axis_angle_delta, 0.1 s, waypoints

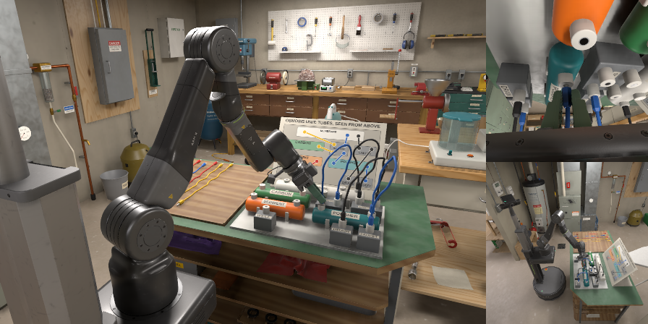R 537 -313 982, 17 -62 -77, 97 26 0, 12. Base. Camera -433 -467 1445, 86 37 -33, 39 -92 -2

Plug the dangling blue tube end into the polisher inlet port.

position: 0.0 -0.1 -1.1; rotation: 0.76 0.40 -0.52 0.1; gripper: 0.0
base: 0.0 0.0 0.0
